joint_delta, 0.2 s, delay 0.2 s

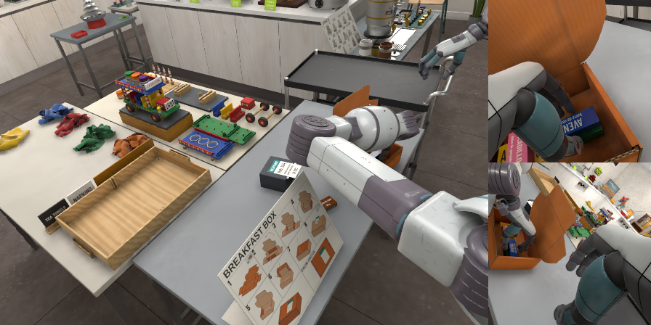R joints 105 40 -54 60 107 -81 -66, 907 -279 306, 17 16 -97, 16 97 19, 62, tips 21 17 153, 30 99 154, 6 99 154. L joints 115 22 -109 94 47 -75 118, 816 -21 52, 8 -15 -99, -87 -50 0, 43, tips 21 -27 153, 30 -89 155, 6 -91 154. Torso joints 439. Base. Camera -158 608 959, 77 -7 -64, -19 -98 -11

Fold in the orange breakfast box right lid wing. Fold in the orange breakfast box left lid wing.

R498494503510503493491499t500500500i500500500m500500500 L507504507507507492494501t500501500i500499500m500501500 B500500500
